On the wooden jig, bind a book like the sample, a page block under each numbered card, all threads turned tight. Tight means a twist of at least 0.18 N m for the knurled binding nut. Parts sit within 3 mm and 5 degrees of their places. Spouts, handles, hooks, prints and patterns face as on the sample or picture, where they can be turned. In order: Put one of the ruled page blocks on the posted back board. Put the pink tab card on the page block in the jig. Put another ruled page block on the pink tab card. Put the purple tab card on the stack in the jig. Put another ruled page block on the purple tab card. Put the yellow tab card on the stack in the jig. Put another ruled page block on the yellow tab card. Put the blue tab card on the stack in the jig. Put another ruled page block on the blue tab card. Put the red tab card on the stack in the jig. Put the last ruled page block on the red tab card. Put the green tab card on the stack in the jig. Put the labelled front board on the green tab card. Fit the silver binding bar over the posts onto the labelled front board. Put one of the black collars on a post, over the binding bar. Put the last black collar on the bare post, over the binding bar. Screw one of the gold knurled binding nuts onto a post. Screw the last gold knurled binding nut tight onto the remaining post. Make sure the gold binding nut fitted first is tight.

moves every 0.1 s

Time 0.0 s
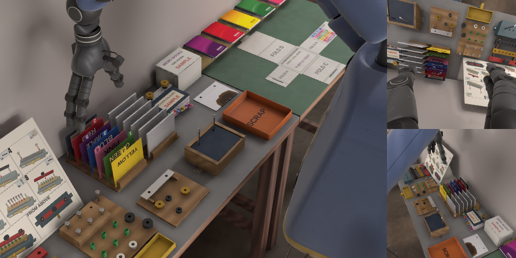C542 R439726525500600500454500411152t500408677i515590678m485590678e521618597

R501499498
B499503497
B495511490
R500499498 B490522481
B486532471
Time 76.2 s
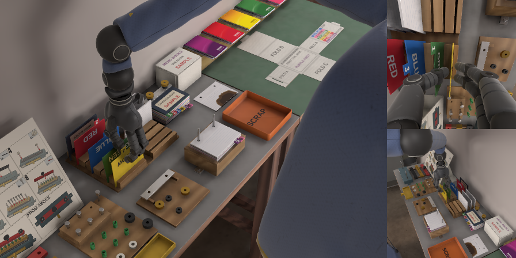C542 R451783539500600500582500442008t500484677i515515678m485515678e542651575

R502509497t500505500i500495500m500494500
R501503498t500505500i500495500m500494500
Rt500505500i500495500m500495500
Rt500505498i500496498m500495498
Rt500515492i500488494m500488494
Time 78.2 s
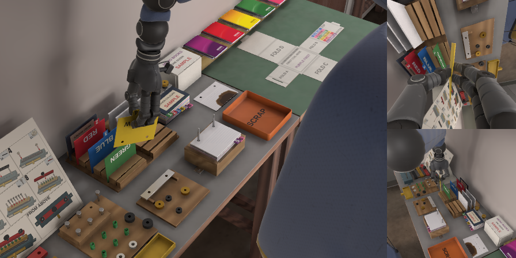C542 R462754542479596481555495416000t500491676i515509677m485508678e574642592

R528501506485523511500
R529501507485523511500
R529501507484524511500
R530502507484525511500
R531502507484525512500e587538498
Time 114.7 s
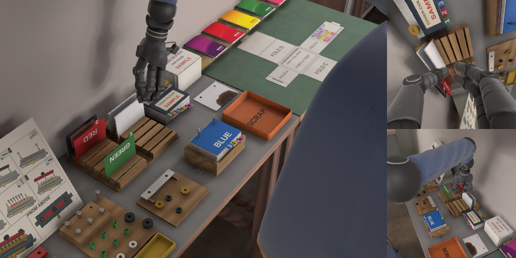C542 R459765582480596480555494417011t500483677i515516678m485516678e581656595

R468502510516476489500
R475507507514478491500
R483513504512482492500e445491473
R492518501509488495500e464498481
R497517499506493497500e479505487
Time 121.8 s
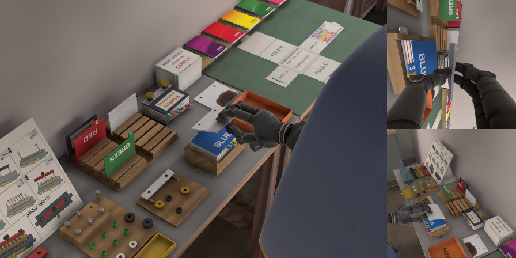C542 R521770558421526556480403516000t500490675i515511677m485511677e688731552

R499500499501501500500
R499502499
R498504499501500501500
R498505499502500501500
R499507499
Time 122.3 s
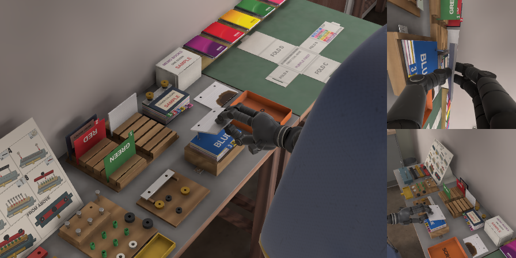C542 R520772559421524557481403514000t500490675i515511677m485511677e687733551

R500508498
R500508498
R500506498
R500503499
hold
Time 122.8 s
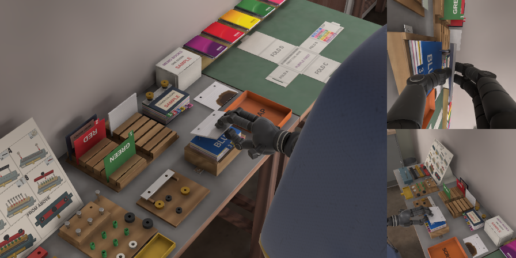C542 R520776559421524557481403514000t500490675i515511677m485511677e687735550

hold
hold
R499501499499500498500
R499504499497500496500t500519491i500484493m500483493
R499505500497500496500t500507497i500494498m500494498e500491509
R499504500497500496500t500499500i500501500m500501500e500491509
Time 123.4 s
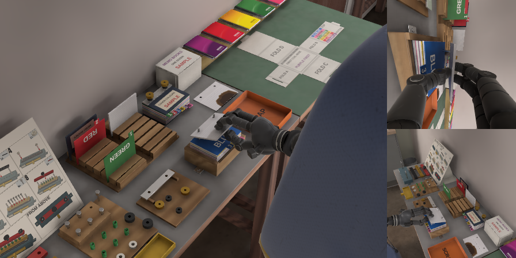C542 R520778559422528556477404516000t500489676i515511677m485511678e686734551

R499502499t500498500i500502500m500502500
Rt500497500i500503500m500503500
Ri500503500
Ri500502500
Ri500501500
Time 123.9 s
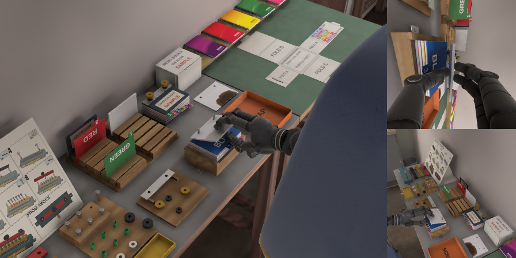C542 R520778559423531556475405518007t500485676i515515678m485515678e686733552

hold
R502499497i500499500
R505500494
R510501491
R514501487
R518501485
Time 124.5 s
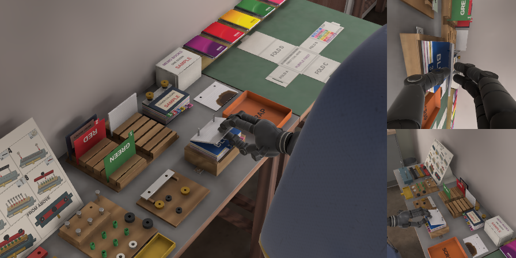C542 R523779556423531556475405518007t500485676i515514677m485515678e689733550

R519500485
R516498487502498499500
R511493490504494498500t500499500i500501500m500501500
R506485496507488495500t500498500
R502479499511483491500t500497500i500502500e520450527
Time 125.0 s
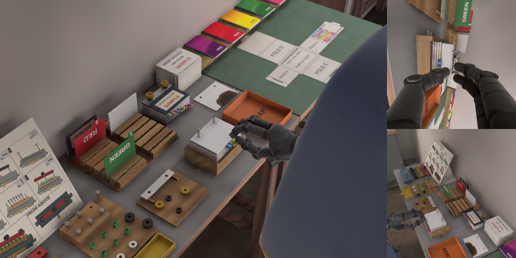C542 R531777551420531551470405511008t500485676i515515677m485515678e697726551

R494475501515477489500m500501500
R487475502517474488500
R479478503517473487500m500501500
R470484503517473487500
R464489504516474487500
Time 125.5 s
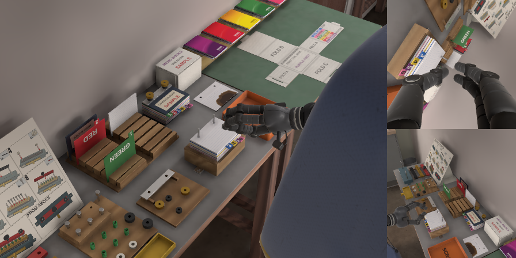C542 R522767552411537525456416467011t500482676i515516678m485516678e699703565

R460491504515474488500
R456494505515475488500
R452496505516475487500t500500501i500500501
R450497505516475487500
R449496506516474487500
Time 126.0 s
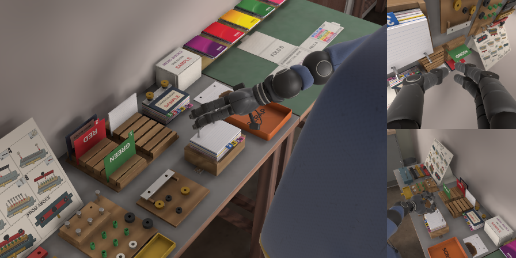C542 R500765553415552499464441428012t500482677i515516678m485516678e678698580

R448497505516474486500
R448496504517474486500
R447496504517475486500
R447496504517475486500e408471524
R448497503517475486500e406468518
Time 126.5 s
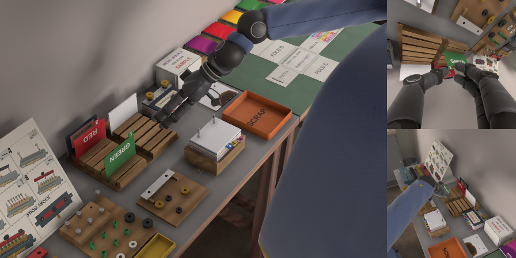C542 R473765556433572483494472404012t500482677i515516678m485516678e635689594

R450496502517476487500e408467511
R452497502516477488500e409466504
R453497502516478488500
R454497502515478488500
R456497501515479489500
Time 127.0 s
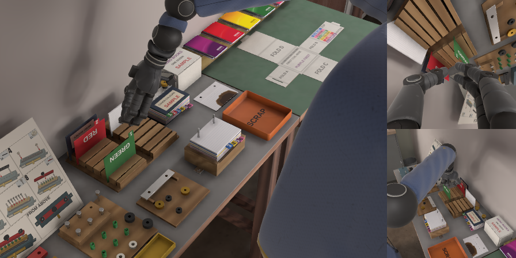C542 R448765557458589482532497405012t500482677i515516678m485516678e589672595

R456497501515479489500
R458498500515479489500
R460500500515479489500
R463501500516479490500
R469504499515480490500
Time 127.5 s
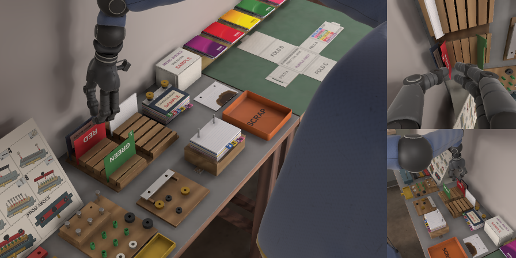C542 R428765559480598495566510426012t500482677i515516678m485516678e549656580

R476508499514482491500
R487513499510487494500
R495515498506492497500
R501513499503497499500
R501508499
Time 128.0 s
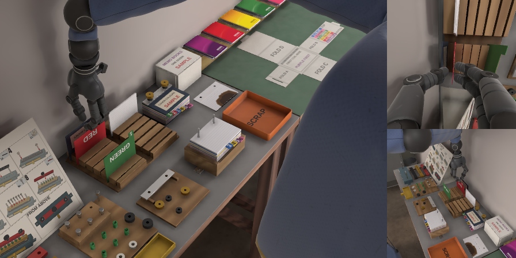C542 R421771559490599506581512443012t500482677i515516678m485516678e533653568

R501503499501500500500
hold
hold
hold
hold
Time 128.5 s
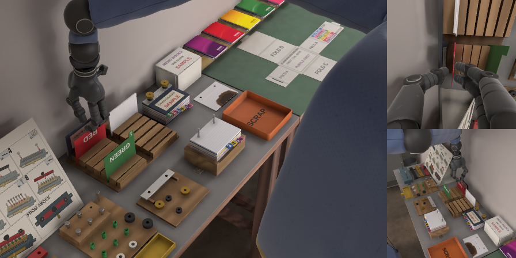C542 R421772559490599507581513443012t500482677i515516678m485516678e532654568

hold
hold
R500502499
R500507500
R500514499
R500519499500500499500
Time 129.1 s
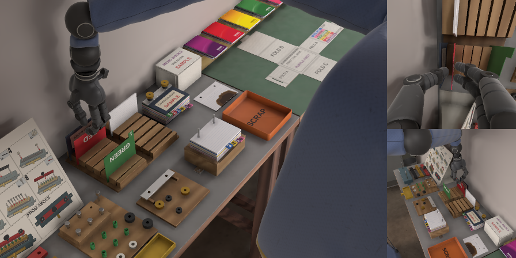C542 R421776559490599507581512443012t500482677i515516678m485516678e532656568

R500522498499500499500
R499521498t500505500i500495500m500496500
R500516499t500506500i500494500m500495500
R500509500t500506500i500494500m500495500e494506495
R500504500t500505500i500494499m500495500
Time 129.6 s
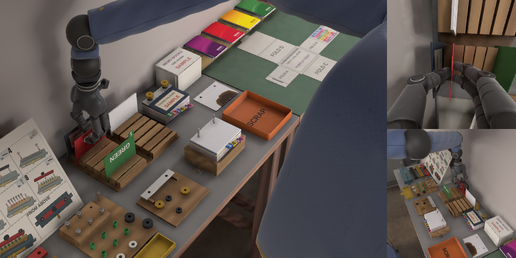C542 R421785559491599506581511443000t500490677i515511679m485512678e531661565

Rt500499500i500498499m500495500
R500501499t500505498i500494498m500496499
Rt500516492i500487494m500489494
Rt500526486i500479490m500481490
Rt500527484i500477489m500479489
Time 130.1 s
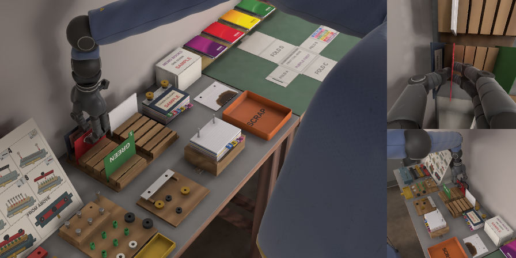C542 R421785560490599506581511443000t500492676i515510678m485510678e530661565

R500498499i500477489
R500493499
R500486499
R500472498
R500460498
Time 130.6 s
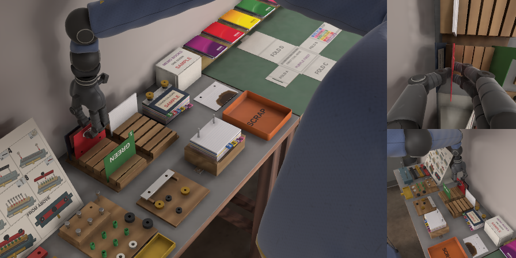C542 R421778560490599506581511443000t500492675i515509678m485510677e531658566

R500450498500501500500
R501449498498502500500
R506455499495507503500
R513466501491512506500e532491525
R525482501488517508500e547502534
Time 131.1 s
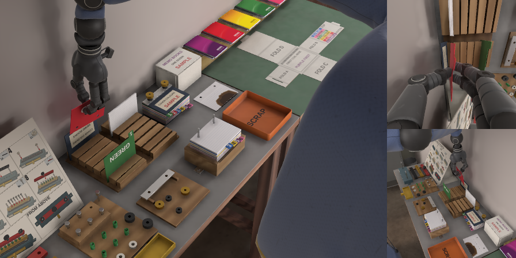C542 R425756560485599499573511432000t500492675i515509678m485510677e540647574

R532492500486520509500e561515538
R537498499485521510500e571528537
R538499499484521511500e575536534
R539498499484522511500e579536529
R540504498483522511500e581542523
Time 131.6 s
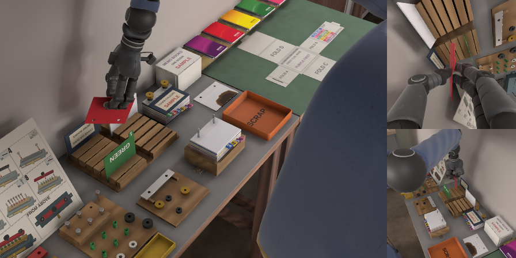C542 R443755560464592484541500409000t500492675i515509678m485510677e575658593

R540502498483522512500e586541518
R542501498483523512500e588543511
R543502498483523512500e590544504
R544502498482524513500e592542497
R546502497481526514500e595540490
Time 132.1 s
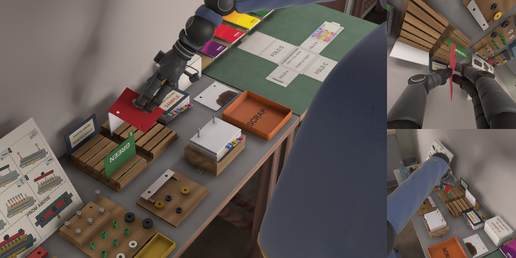C542 R464755560438575479502476403000t500492675i515509678m485510677e620678598

R547502496481526514500e595536484
R547502496481526514500
R547502497481526514500
R547502497482527514500
R545502496482526514500
